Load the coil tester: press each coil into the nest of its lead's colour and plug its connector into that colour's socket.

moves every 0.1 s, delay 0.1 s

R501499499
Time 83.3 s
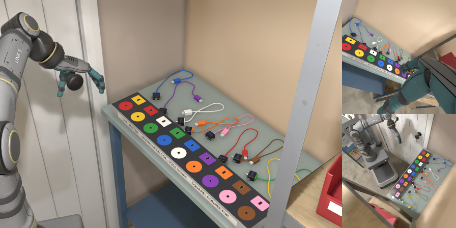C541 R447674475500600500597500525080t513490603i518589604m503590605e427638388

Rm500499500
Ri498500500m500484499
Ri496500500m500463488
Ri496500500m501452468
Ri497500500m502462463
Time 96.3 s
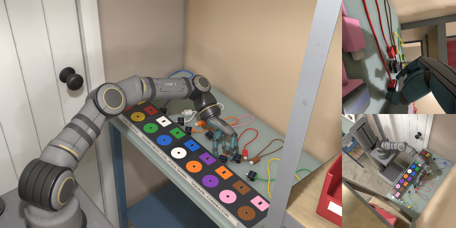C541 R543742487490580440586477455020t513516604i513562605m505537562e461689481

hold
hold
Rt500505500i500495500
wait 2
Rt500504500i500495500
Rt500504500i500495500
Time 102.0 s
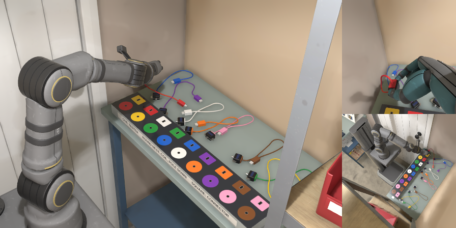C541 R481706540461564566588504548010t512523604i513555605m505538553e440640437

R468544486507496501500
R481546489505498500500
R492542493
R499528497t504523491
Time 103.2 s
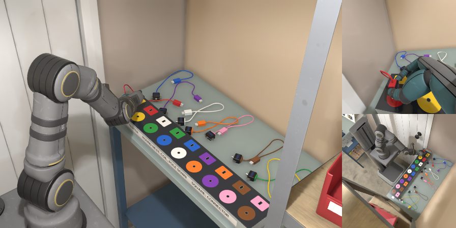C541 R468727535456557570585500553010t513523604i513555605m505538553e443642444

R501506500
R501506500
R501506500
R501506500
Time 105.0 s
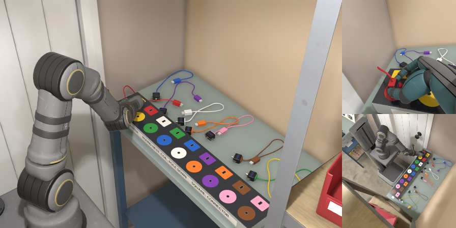C541 R468732535456557569585500553010t514524604i515555605m505538552e445644448

R499507501498500499500
R499508501
R499509501
hold
hold
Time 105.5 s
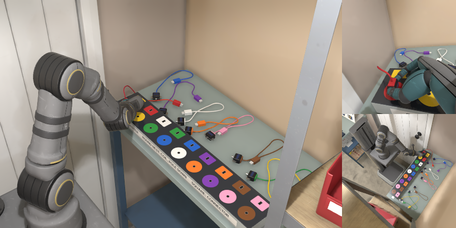C541 R468732535457558569585499553010t515524604i515555605m505538552e445644448

hold
R499506501499500500500t500516495i501483494
R499504500500500500500t500502500i500498500
R500501500t500499500i500501500
R500499500t499498500i500501500
Rt499498500i500501500
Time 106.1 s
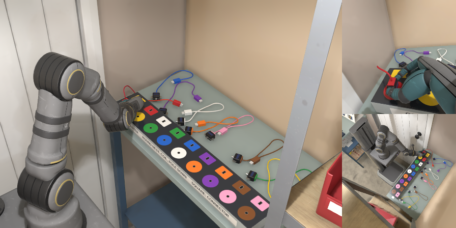C541 R468732535457558570585499553012t516522604i515557606m505538552e445644448

Rt499497500i500502500
R501499500t498494500i499504500m500499503
Rt497494500i498505499m500499506
Rt498496501i499503500m500498506
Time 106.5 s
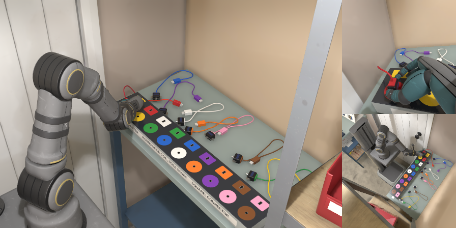C541 R468732535457558569585499553017t515518604i515560606m505537554e444644448

Rt499499501i499501500m500499506
R503495496m500500505
R508486491
R516475482499500500500
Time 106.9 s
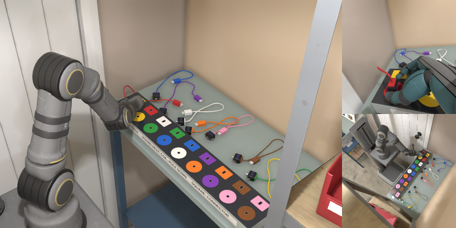C541 R468731535457558569585499553020t513516605i513562605m505536561e444643447

R525465475497499499500t499500500
R533461469494498497500
R538463467490498495500
R542469466486498493500
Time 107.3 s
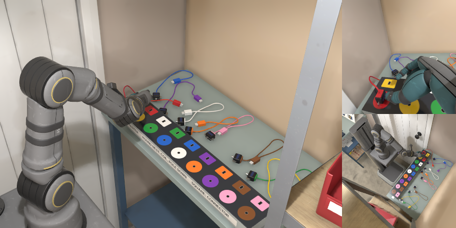C541 R476720526457561566584500554020t513516605i513562605m505536562e441640437

R543475467483497491500
R543480468481497491500
R543484468481497490500
R536489473483498492500
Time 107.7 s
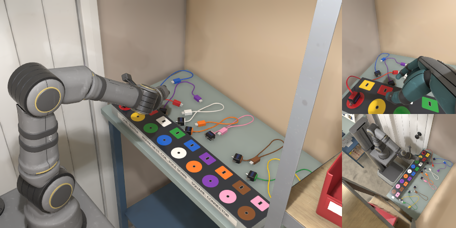C541 R490712516462576552582502557020t512516605i513562605m505536562e438639429

R523494482
hold
hold
hold
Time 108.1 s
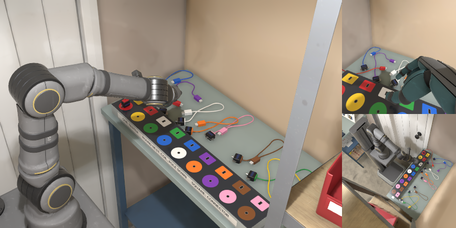C541 R498710509466584543582504558020t512516605i513562605m505536562e438639428

hold
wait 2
R514498491494498497500
R527496481488496493500
R539495472483496491500
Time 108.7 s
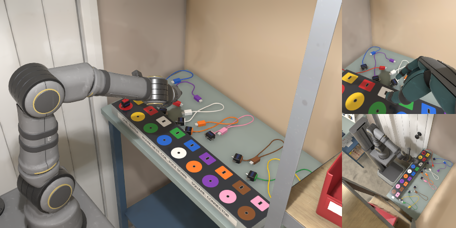C541 R498710509466585541581504558020t512516605i513562605m505536562e438639429

R542495469481496491500
R543495469481497491500
R543496468481497490500
R543498469481496490500
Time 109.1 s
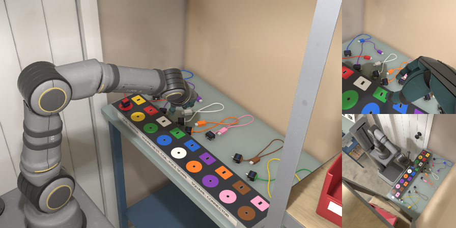C541 R511709499474594522579508561020t512516605i513562605m505536562e442639431

R543499469481496490500
R542500469481496491500
R542501469481497491500
R542502469481497490500
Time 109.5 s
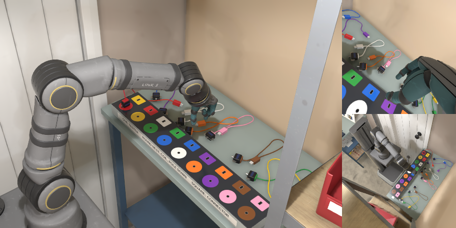C541 R526709488484599500577513562020t512516605i513562605m505536562e447641435

R540503470482497491500
R528503478487497493500
R515502488
R506501496497499498500
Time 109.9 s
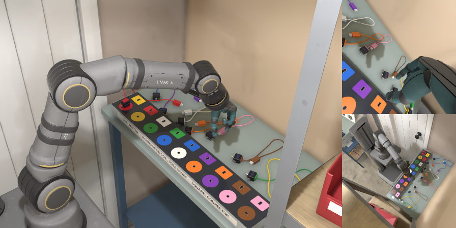C541 R539709478494598480577518562020t512516605i513562605m505536562e453643439

hold
hold
hold
R513502490494499497500
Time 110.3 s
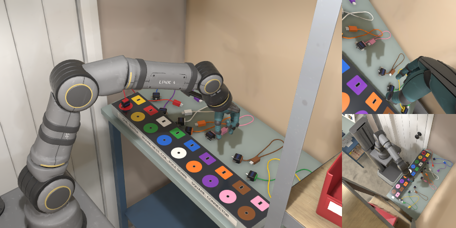C541 R540710476496597477576518562020t512516605i513562605m505536562e454644439

R526505480488498494500
R537508473483498492500
R541510470482497491500
R541513470481496490500
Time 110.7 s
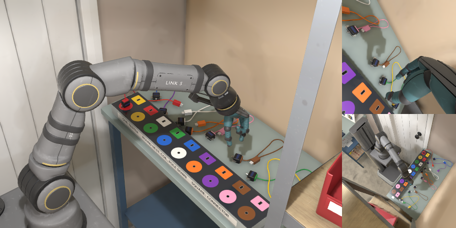C541 R549711470502594465576521561020t512516605i513562605m505536562e457645441

R540516470481496490500
R539521470482496491500
R539526470483497491500
R537535470485497492500
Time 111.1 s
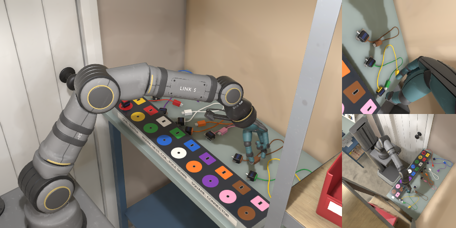C541 R562717459513583446576526559020t512516605i513562605m505536562e464650446

R534541472488497493500
R526543478492498495500
R517538484
R509525491498500499500
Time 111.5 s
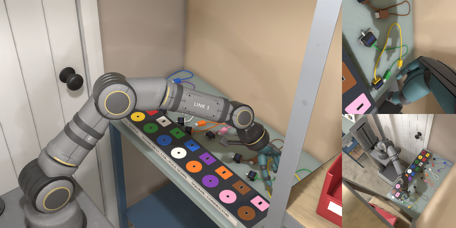C541 R573729450520574436577528557020t512516605i513562605m505536562e472658450

hold
R501504498
hold
hold
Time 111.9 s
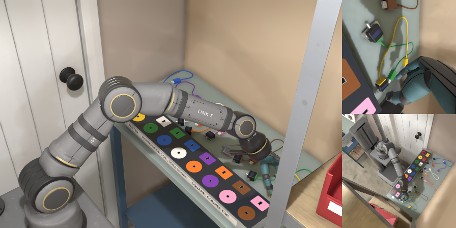C541 R575734449521573435577529557020t512516605i513562605m505536562e475661451

hold
R499503497500498500500
R499507495500497500500
R499512493500496500500
R499515493500495500500
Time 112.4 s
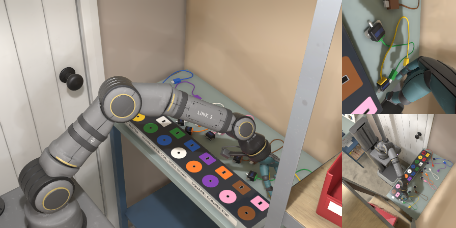C541 R574735448522573436576529558020t512516605i513562605m505536562e475661450

R499516495
R500514497
R500511499
R500507499
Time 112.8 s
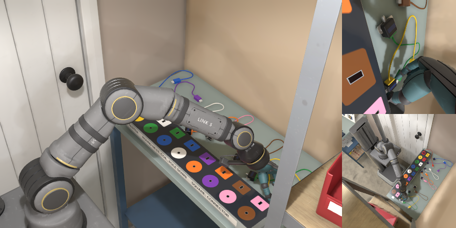C541 R574740446524573437573529562020t512516605i513562605m505536562e476662449

R500504499
Rt501500500
hold
Rt501499499i499500500
Rt501499499
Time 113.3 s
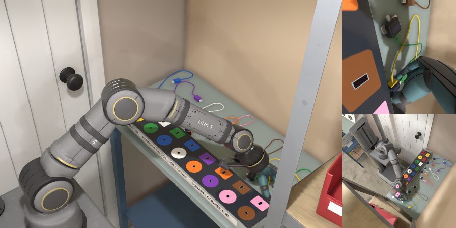C541 R574742446525573437573529562019t512518604i513562605m505536562e476662450

hold
Rt500504500i500495500
hold
Ri500495500
Rt500503501i500494500
Rt501503500i501495499
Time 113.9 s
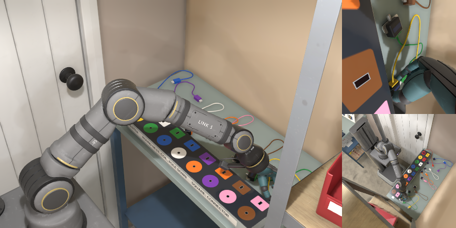C541 R574742446524573437573529562014t512520604i512558605m505536562e477662450

Rt501513497i502486496m500500498
Rt502523492i504478492m500500497
Rt502525491i504477491
Rt502525490i504475490m500500497
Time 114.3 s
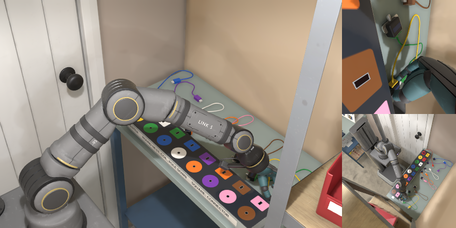C541 R574742446524573437573529562011t513522604i513556605m506536561e477662450

Rt503524491i504475490m500500497
hold
Rm500500497
hold
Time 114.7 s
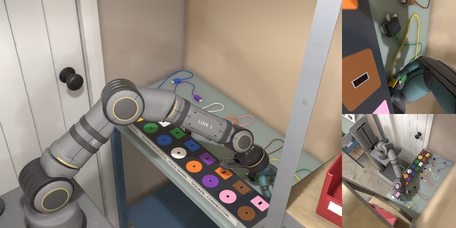C541 R574742446525573437573529562010t511523604i514556605m506536557e476662450

hold
R500488500t505524491m500500498
R500474500501500499500
R500455500502500499500
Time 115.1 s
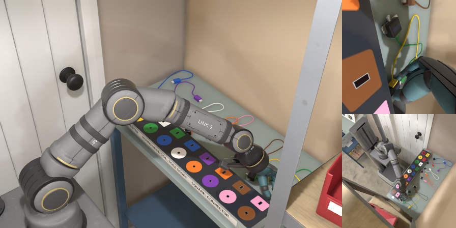C541 R574741446524573437573529562010t512523604i513555605m506536555e476662450

R500442500503500498500
R500435500506500495500m500501499
R499434501508501492500
R501433502511501491500
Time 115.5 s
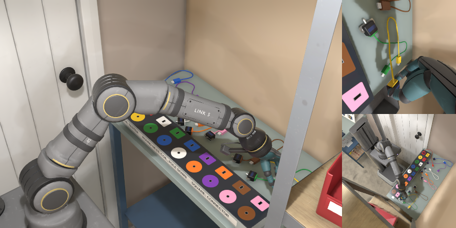C541 R574725447526575439574525563010t513523604i513555605m506537554e472655445

R503434504512501492500
R507434506514500493500
R510435509515499493500
R513437514516498494500
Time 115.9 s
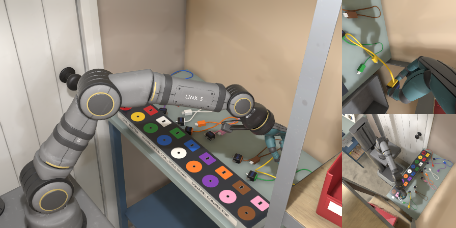C541 R575703448533580449576509564011t513523604i513555605m506537553e465649439

R516440520516498495500
R517444527516498497500
R516448534515497498500
R509456543515497499500
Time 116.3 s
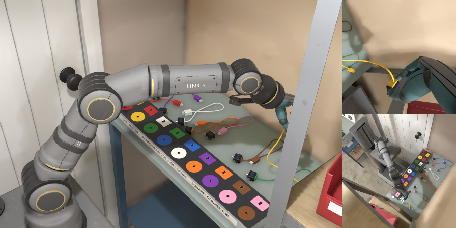C541 R580683455539585465575493566011t513523604i513555605m506537553e468650437

R500465551515497500500
R488476556515497502500
R479484558514496503500
R472491556513496505500
